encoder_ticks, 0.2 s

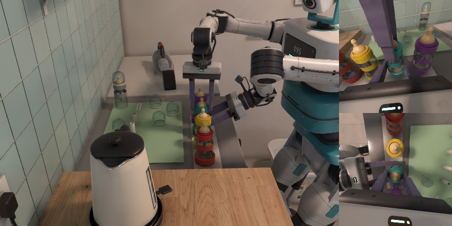R joints 101 17 -90 86 -80 94 -1, 473 -38 119, 0 0 -100, 94 -34 0, 53. L joints 102 -2 -125 121 -154 89 132, 474 -39 55, 88 -15 -46, -17 -98 0, 55. Torso joints 326. Base. Camera 738 1024 679, -12 -87 -47, -99 16 -4
3192,2237,1021,3021,1135,3112,2039,53,3214,2028,624,3423,299,3062,3545,55,326,0,0,2048

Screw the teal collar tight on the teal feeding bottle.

3203,2236,1007,3022,1147,3105,2366,44,3213,2029,624,3421,301,3061,3546,45,326,0,0,2048
